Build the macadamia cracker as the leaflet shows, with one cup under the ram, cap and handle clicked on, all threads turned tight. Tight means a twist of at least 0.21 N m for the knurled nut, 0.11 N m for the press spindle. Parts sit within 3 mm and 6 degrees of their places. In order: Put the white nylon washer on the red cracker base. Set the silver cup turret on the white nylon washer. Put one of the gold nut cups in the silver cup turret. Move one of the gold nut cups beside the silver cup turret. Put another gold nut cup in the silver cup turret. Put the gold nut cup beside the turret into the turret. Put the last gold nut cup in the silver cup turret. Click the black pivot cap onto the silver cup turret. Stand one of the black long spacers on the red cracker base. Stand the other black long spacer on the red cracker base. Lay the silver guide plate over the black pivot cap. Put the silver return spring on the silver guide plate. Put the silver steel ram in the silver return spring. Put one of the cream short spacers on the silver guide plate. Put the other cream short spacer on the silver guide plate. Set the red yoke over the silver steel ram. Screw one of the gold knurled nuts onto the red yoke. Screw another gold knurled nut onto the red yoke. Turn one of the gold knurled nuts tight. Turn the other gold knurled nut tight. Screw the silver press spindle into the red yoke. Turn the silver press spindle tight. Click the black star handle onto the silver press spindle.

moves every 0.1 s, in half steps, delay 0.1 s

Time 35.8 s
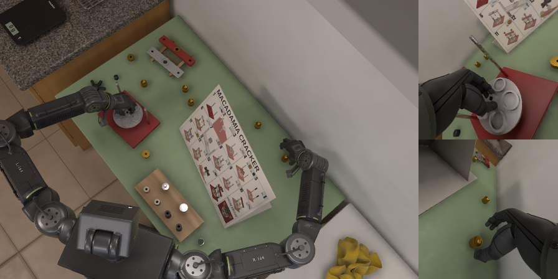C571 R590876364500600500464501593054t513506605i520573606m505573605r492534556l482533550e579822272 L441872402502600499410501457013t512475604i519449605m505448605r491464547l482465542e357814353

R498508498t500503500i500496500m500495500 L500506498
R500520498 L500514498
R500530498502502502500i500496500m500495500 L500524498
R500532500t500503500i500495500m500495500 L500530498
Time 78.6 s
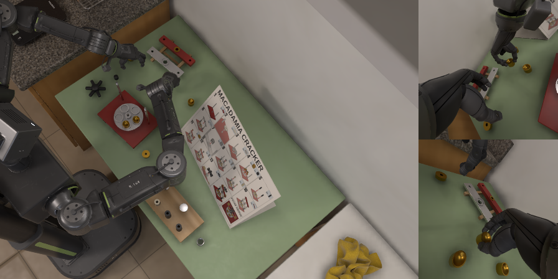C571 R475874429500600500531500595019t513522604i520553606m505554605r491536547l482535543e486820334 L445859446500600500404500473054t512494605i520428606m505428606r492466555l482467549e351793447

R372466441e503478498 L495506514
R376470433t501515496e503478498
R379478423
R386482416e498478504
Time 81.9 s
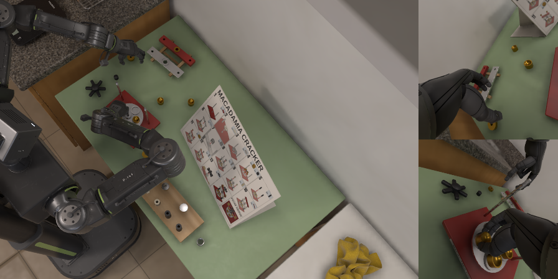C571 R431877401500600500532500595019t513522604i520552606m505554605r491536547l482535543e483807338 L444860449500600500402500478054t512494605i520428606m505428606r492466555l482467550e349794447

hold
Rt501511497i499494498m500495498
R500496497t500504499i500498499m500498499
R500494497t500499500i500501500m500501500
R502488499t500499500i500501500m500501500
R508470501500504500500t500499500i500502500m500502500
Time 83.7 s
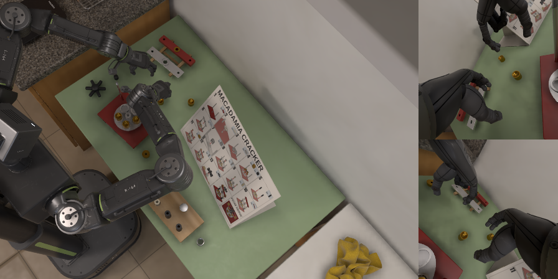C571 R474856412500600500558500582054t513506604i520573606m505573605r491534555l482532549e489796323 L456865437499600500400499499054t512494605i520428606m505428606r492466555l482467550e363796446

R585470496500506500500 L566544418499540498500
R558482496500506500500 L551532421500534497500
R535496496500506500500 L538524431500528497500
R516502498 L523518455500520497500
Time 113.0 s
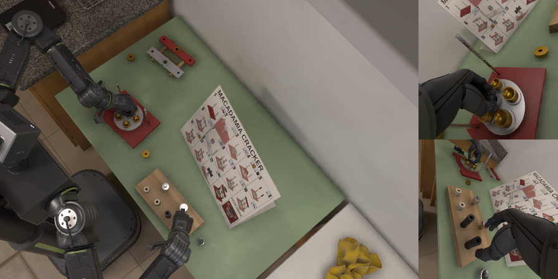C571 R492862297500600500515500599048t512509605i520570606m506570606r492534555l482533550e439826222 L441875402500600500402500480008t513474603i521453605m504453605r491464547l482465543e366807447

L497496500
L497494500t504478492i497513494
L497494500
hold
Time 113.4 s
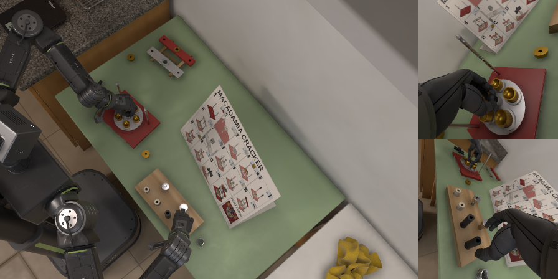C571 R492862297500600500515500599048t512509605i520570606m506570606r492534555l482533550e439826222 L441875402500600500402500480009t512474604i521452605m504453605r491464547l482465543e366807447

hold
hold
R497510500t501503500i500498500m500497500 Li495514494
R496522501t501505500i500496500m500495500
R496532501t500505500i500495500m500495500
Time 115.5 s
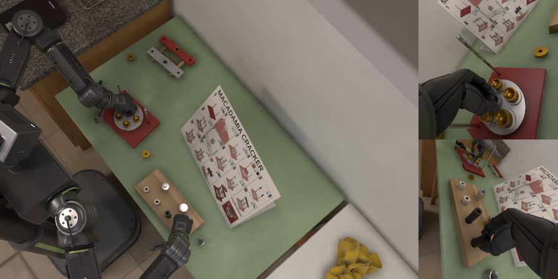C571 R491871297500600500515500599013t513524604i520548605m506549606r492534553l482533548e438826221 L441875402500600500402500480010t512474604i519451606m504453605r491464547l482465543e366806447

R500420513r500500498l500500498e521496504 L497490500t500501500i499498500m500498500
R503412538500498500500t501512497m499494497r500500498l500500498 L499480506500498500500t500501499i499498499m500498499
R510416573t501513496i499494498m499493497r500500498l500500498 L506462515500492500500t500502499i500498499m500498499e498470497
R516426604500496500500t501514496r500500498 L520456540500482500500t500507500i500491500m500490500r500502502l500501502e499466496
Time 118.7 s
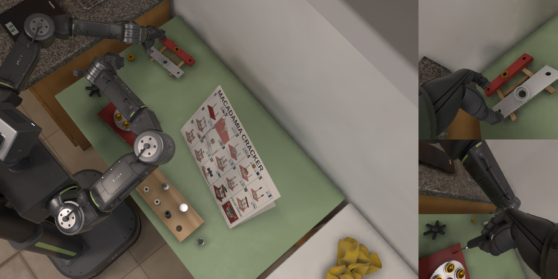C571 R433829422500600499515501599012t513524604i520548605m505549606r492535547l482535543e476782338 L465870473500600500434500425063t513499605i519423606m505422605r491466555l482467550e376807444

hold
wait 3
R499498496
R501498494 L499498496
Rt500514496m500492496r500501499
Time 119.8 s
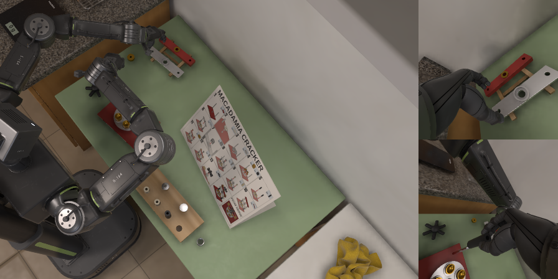C571 R433830422500600500515500599012t512524604i520548605m506549606r492536547l482535543e476782338 L465870472500600500433500425063t513499605i519423606m505422605r491466555l482467550e376807444

R501502492501500492500
R500504490501500492500
R500508493
R499510496
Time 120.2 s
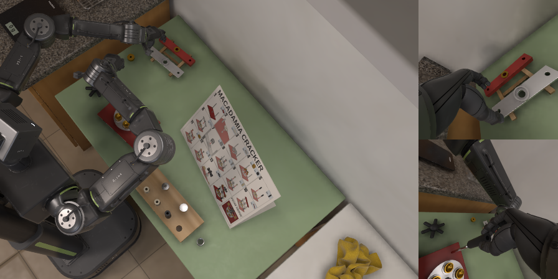C571 R433830421503600500515499599012t512524604i520548605m506549606r492536547l482535543e475782338 L465870472500600500433500425063t513499605i519423606m505422605r491466555l482467550e376807444

R499512498
R499510498
R500508497
Rt502514496
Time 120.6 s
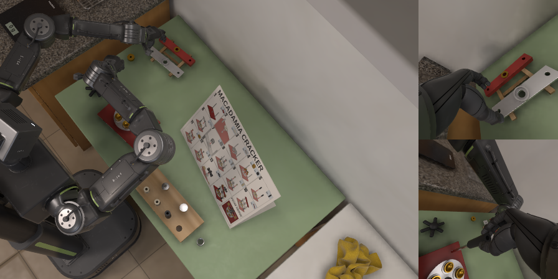C571 R433832421504600500515499599012t512524604i520548605m506549606r492536547l482535543e475782338 L465870472500600500433500425063t513499605i519423606m505422605r491466555l482467550e376807444

R500502497
hold
hold
hold
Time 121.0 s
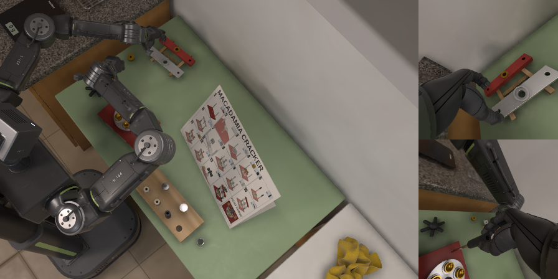C571 R433833421504600500515499599012t513524604i520548605m506549605r492536547l482535543e476783338 L465870472500600500433500425063t513499605i519423606m505422605r491466555l482467550e376807444

R498506497499500498500
R498514497497500500500e498502504
R499518498
R500516497
R500512497
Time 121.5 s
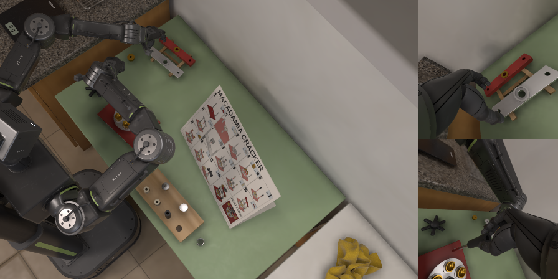C571 R433835421505600499515500599012t513524604i520548605m506549605r492536547l482535543e475783339 L465870472500600500433500425063t513499605i519423606m505422605r491466555l482467550e376807444

hold
hold
hold
hold
R499510498
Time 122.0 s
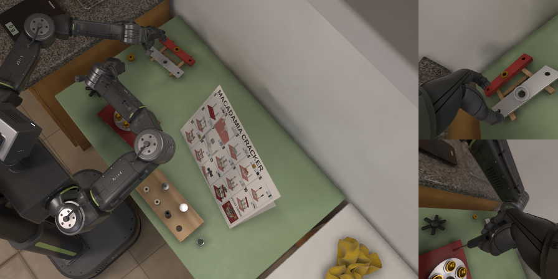C571 R433836421504600499515500599012t513524604i520548605m506549605r492536547l482535543e475784339 L465870472500600500433500425063t513499605i519423606m505422605r491466555l482467550e376807444

R499526498
R499546496
R500562497502500503500
R502564496502500513500
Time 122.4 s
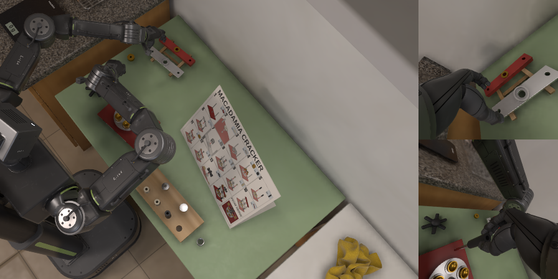C571 R433841421504600499515500599012t513524604i520548605m506549605r492536547l482535543e476785340 L465870472500600500433500425063t513499605i519423606m505422605r491466555l482467550e376807444

R504560495505500524500e527550489
R506550495505500534500
R506546495506500541500
R506544495508500544500
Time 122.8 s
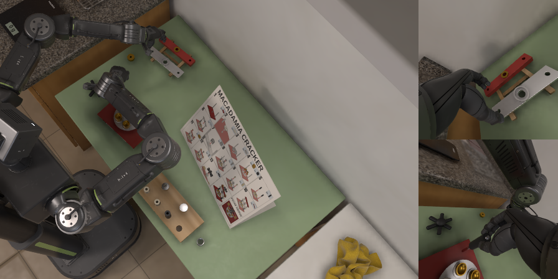C571 R433851421491600501515500599012t513524604i520548605m506549605r492536547l482535543e480793339 L465870472500600500433500425063t513499605i519423606m505422605r491466555l482467550e376807444

R508544497508500544500
R506548495507500542500
R505552496506500538500
R502558496505500526500
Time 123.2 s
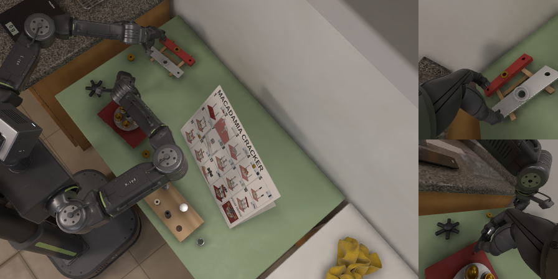C571 R434858421468595505514500599012t513524604i520548605m506549605r492536547l482535543e486804334 L465870472500600500433500425063t513499605i519423606m505422605r491466555l482467550e376807444

R500560497
R500552497
R498538497
R498520497
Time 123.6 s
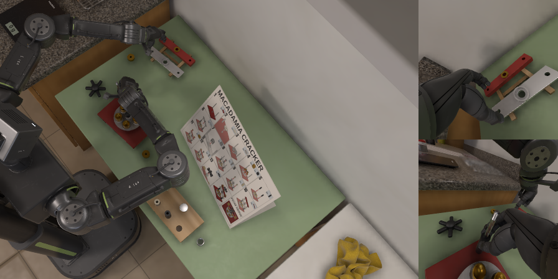C571 R434867421460591506514500599012t513524604i520548605m506549605r492536547l482535543e487814331 L465870472500600500433500425063t513499605i519423606m505422605r491466555l482467550e376807444

Re498498504
hold
hold
hold
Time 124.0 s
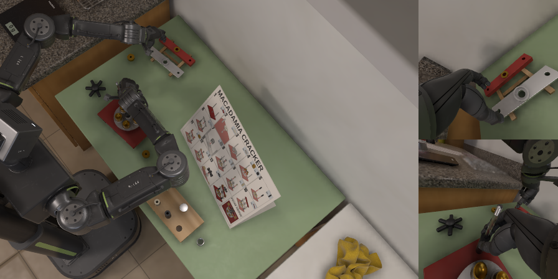C571 R434869421460591506514500599012t513524604i520548605m506549605r492536547l482535543e487814332 L465870472500600500433500425063t513499605i519423606m505422605r491466555l482467550e376807444

Rt502514496i499495499
Rt501507498i500498499m499496498 L508502487
Rt499500500i500500499m500499500 L525510466
R500496497t500499500i500501500m500501500 L538518451
R503494498t500499500i500502500m500502500 L544522446e551512478
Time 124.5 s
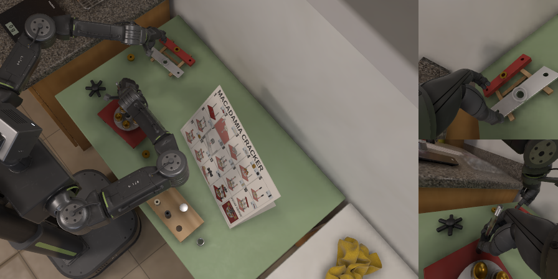C571 R434869421460591506514500599014t513523604i520549605m506550605r492536547l482535543e487814332 L466870471500600500434500425063t513499605i519423606m505422605r491466555l482467550e377808444

R514480495t500498500i500502500m500502500 L539522455e544510479
R530460493t500497500i500503500m500503500 L525522471
R544434485502498499500t500493500i500511500m500509500r500500502l500500502 L512516483
R545412473502494496500t500488500i499517499m500514500r500499503l500499502
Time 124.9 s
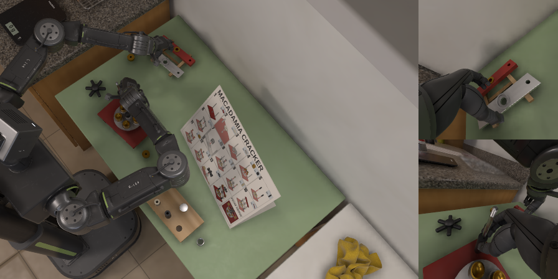C571 R436867421460591506515500599019t513521605i521552606m506553605r492536547l482535543e488812331 L473874464500600500434500425063t513499605i519423606m505422605r491466555l482467550e384809441

R540408447504486492500t500488500i499516500m500514500r500498506l500498505 L501502494
R534426409505478486500t500494500i500509500l500499503
R531448379507474482500i500503500m499504500r500500503e533472382
R532464360508470481500r500500503l501500501e528482368
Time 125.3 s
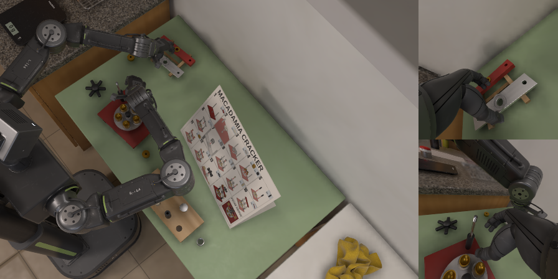C571 R443853414463593506509498600047t513509605i520569605m506568605r492534552l482533547e492805321 L474875463500600499433500425063t513499605i519423606m505422605r491466555l482467550e385810441

R537474354507470482500r500500502e521492356
R544482356505468484500r500500502l500500501e512504350
R555492360505470484500l500500501e501516346
R566502365504470485500l500500502e490524347
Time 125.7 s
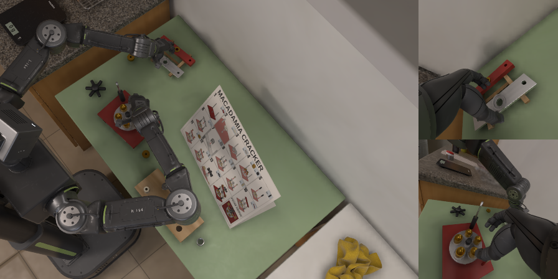C571 R450848391472596505492492599048t513509605i520570605m505569605r492534555l482533548e496803298 L474875463500600500433500425063t513499605i519423606m505422605r491466555l482467550e385810441

R575512370502472486500
R581520376502472486500
R581524376500474487500
R577526374500478487500
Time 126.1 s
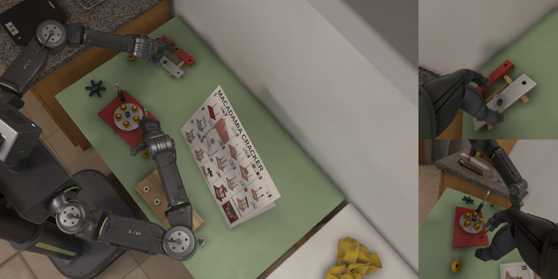C571 R462850370479598504476491597048t513509605i520570605m505569605r492534556l482533550e493808273 L474875463500600500433500425063t513499605i519423606m505422605r491466555l482467550e385810441

R568526368499482486500
R556526362498486487500
R544526356496492485500
R532524353495496486500
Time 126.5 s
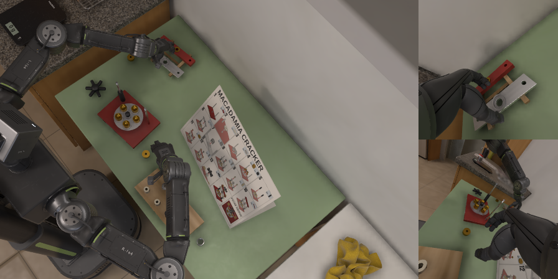C571 R474854349486599503465492593048t513509605i520570605m505569605r492534556l482533550e484812253 L474875463500600500433500425063t513499605i519423606m505422605r491466555l482467550e385810441

R523524352495500486500
R517522354495500486500e387516405
R513520365496502488500e390516421
R511518382496502491500e403518438
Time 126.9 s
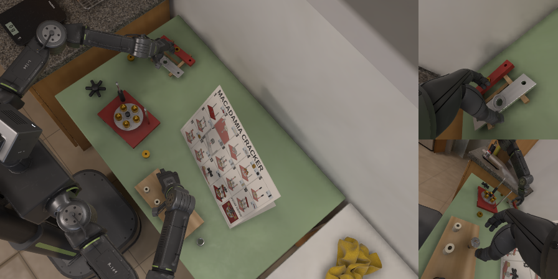C571 R479858326494600502464496593048t513509605i520570605m505569605r492534556l482533550e467814235 L474875463500600500433500425063t513499605i519423606m505422605r491466555l482467550e385810441

R508516411497500492500
R505518441497498492500
R501516469
R499510486
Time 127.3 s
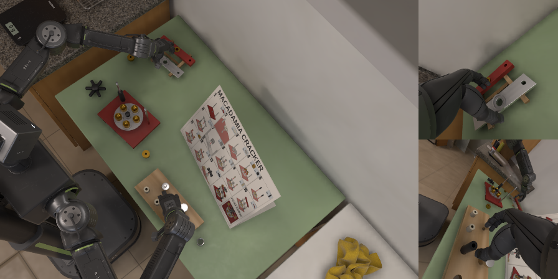C571 R481861310499600501464498593048t513509605i520570605m505569605r492534556l482533550e453816226 L474875463500600500433500425063t513499605i519423606m505422605r491466555l482467550e385810440

hold
hold
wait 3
R496498501 L497498502
R495498504 L495500504
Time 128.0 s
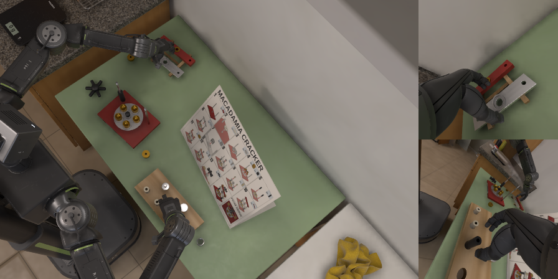C571 R482862308500600500464500593048t513509605i520570605m505569605r492534556l482533550e452816225 L474875463500600500433500425063t513499605i519423606m505422605r491466555l482467550e385810440

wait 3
R497500500 L497498500
hold
Rt500503500i500497500m500497500
R497510500t500505500i500495500m500495500
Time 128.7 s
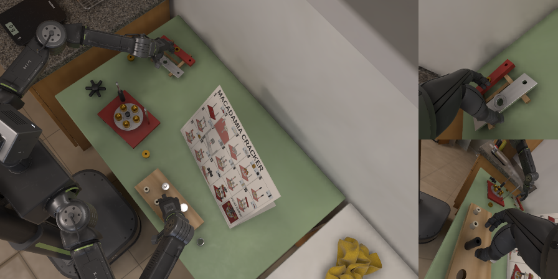C571 R481862308500600500464500593048t513509605i520570605m505569605r492534556l482533550e452816225 L474875463500600500433500425063t513499605i519423606m505422605r491466555l482467550e385810441

R497520500t500505500i500495500m500495500
R497530500t500504500i500495500m500495500
R497534500t500504500i500495500m500495500
R497534500t500504500i500495500m500495500
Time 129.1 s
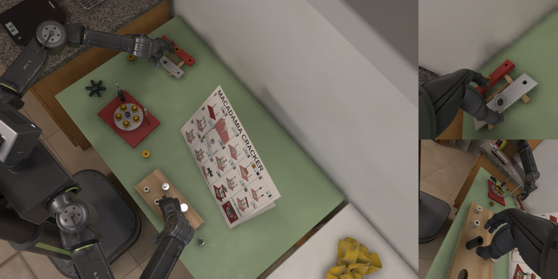C571 R481865308500600500464500593037t513514605i520564605m505563605r492534556l482533550e452816225 L474875463500600500433500425063t513499605i519423606m505422605r491466555l482467550e385810441

R497528500t500504500i500495500m500495500
R497520500t500505500i500495500m500495500
R497512500t500505500i500495500m500495500
Rt500505500i500495500m500495500
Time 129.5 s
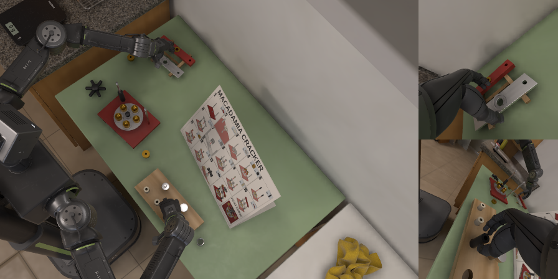C571 R481870308500600500464499593026t513519605i520558605m505557605r492534556l482533550e453816226 L474875463500600500433500425063t513499605i519423606m505422605r491466555l482467550e385810441

Rt500505500i500495500m500495500
Rt500505500i500495500m500495500
Rt500505500i500495500m500495500
Rt500500499i500495500m500500499
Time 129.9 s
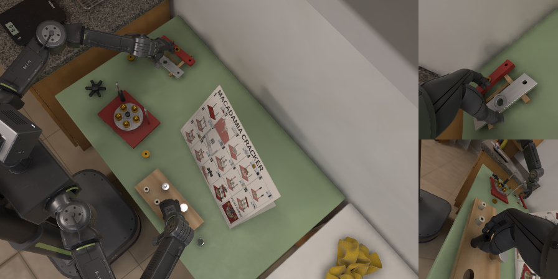C571 R481871308500600500464500593015t513524605i520552605m505552606r492534556l482533550e453816226 L474875463500600500433500425063t513499605i519423606m505422605r491466555l482467550e385810441

Rt500505498i500498499m500498498
Rt501511497i499497498m500496498r500500498l500500499
Rt501513497m500495499l501500498
R497488500i499496499r500500497
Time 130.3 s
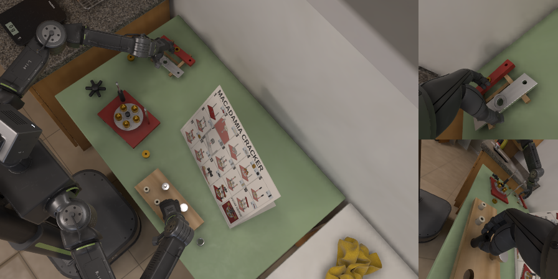C571 R481871308500600500464500593013t513525604i520550605m505551605r492534555l482533550e453816226 L474875463500600500433500425063t513499605i519423606m505422605r491466555l482467550e385810441

R497470500t500510498m500495498l501500498
R498446504i499494498m500494497r500500498l500500498
R499424508r500500498l500500498
R503418533
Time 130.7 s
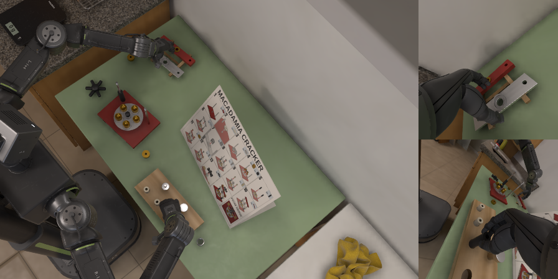C571 R481867308500600500464500593012t513526605i520550605m505551605r492534552l483533547e452815225 L474875463500600500433500425063t513499605i519423606m505422605r491466555l482467550e385810441

R512426569t501512496r500500498l500500498
R517438602t502514495i499495498m500494497r500500498
R519448624t502515495i498494498r500500498l500501498
R512450632t501514496m500493497r500501498
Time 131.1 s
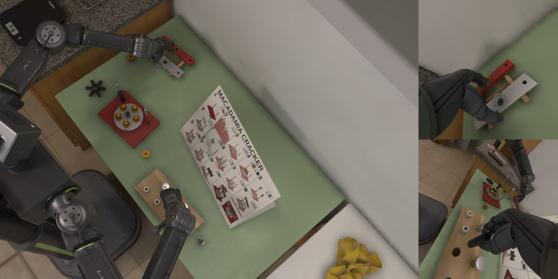C571 R483855317500600500464500593012t513526605i520550605m505551605r492534550l482533545e461814230 L473875463500600500434500425063t513499605i519423606m505422605r491466555l482467550e385810441

R499452634t501513496
R482452632l500501499
R465454629e582474608
R454456628r499501499e573468610
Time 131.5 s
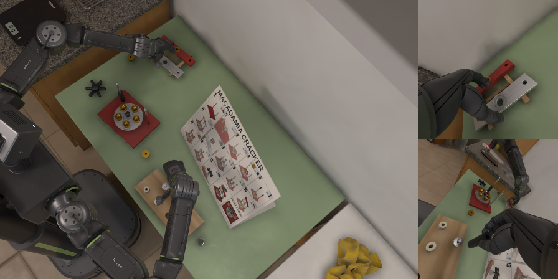C571 R484848338500600499463500593012t513526604i520551605m506551605r492535548l482534543e479812246 L474875463500600500434500425063t513499605i519423606m505422605r491466555l482467550e385810441

R447456626
R442456625502498499500
R440454623
R440454623
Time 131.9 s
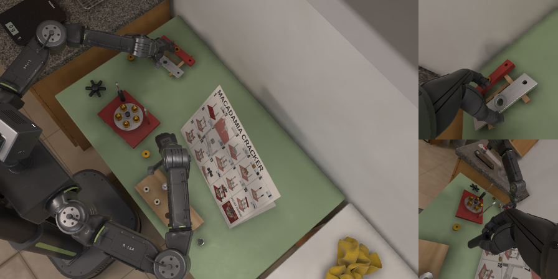C571 R477841358500600499463501593012t513526604i520551605m506551605r491535547l482535543e490807264 L474875463500600500434500425063t513499605i519423606m505422605r491466555l482467550e385810441

R442452622503500500500e525456632
R442454619
R443454616
R447462606
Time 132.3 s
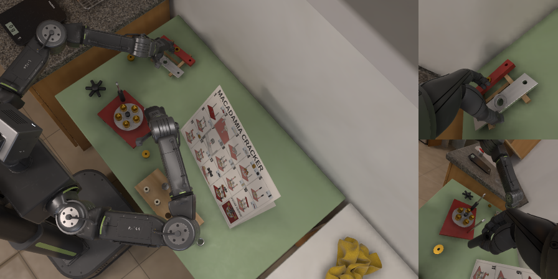C571 R468833378500600499463500593012t513526604i520551605m506551605r491535547l482535543e495800286 L474875463500600500434500425063t513499605i519423606m505422605r491466555l482467550e385810441

R456470591
R468486567
R480502540
R489512518
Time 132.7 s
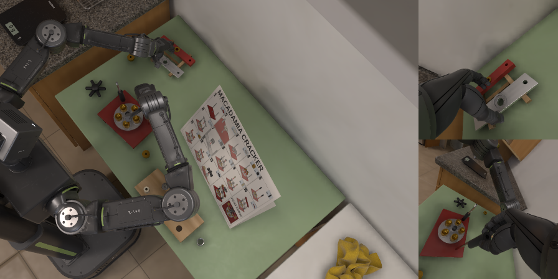C571 R460828394500600499463500593012t513526604i520551605m506551605r491535547l482535543e494795303 L473875463500600500434500425063t513499605i519423606m505422605r491466555l482467550e384810441

hold
hold
hold
hold
